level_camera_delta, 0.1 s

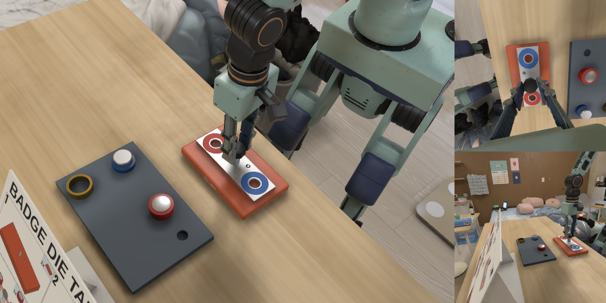R 72 665 539, 1 100 -1, -66 0 -75, 34. Camera 751, 6 78 62, 100 -8 0

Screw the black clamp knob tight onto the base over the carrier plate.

R501502500501554499466
